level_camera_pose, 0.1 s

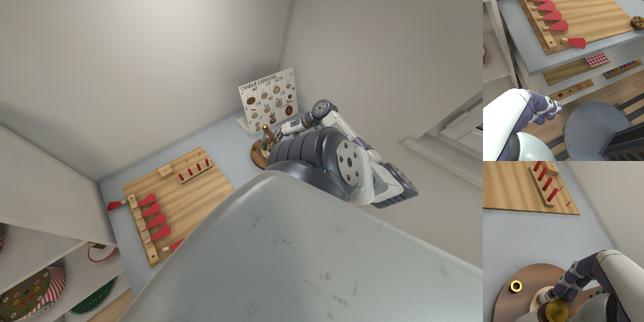R 212 587 513, 0 100 0, -98 0 21, 33, tips 15 23 125, 23 71 126, 6 71 125, -10 40 66, -22 39 59. L -262 515 -301, 68 74 1, 41 -37 -83, 96, tips 15 12 123, 21 -106 124, 4 -106 125, -13 -107 122, -28 -104 102. Base. Head -58 55. Camera 1522, 0 82 58, 100 0 0
R553647378500600500402500521033t500500500i500500500m500500500r500500500l500500500 L434629175568574501541463417096t500500500i500500500m500500500r500500500l500500500 B500500500 E500500

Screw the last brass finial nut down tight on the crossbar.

R553647379500600500404500471027t500505500i500493500m500495500
